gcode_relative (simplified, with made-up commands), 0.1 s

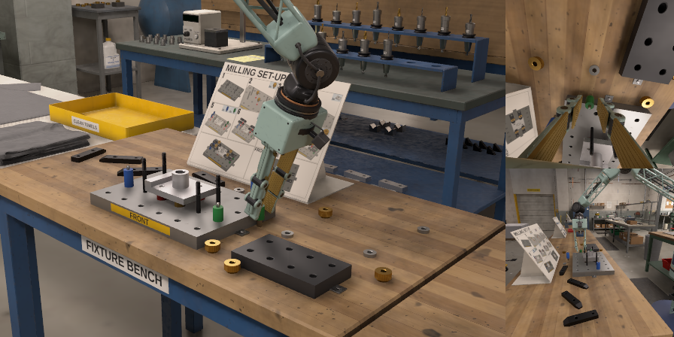R 894 -167 904, -1 35 -94, -100 -3 0, 40. Camera -124 -1056 1436, 70 63 -32, 67 -74 1

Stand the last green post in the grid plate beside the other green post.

G91 G1 X0.0 Y0.0 Z0.0 A0.0 B0.0 C0.0 S0.0
